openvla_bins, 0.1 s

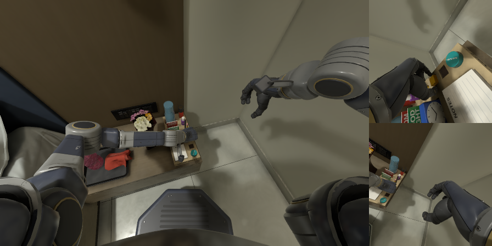R 215 -51 439, 0 58 82, -14 -81 57, 46, tips 15 16 124, 23 77 126, 6 77 126, -10 40 66, -21 39 60. L 26 95 801, -11 21 97, -96 24 -16, 21, tips 14 -22 124, 15 -72 125, 6 -44 68, -10 -42 58, -22 -40 53. Base. Head 0 54. Camera 757, 0 -58 -81

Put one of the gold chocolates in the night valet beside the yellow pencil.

128 128 128 128 128 128 122 128 128 128 128 128 128 128 128 128 128 128 128 128 128 128 128 128 128 128 128 128 69 128 128 128 128 128 128 128 128 130 128 128 132 128 128 130 128 128 128 128 128
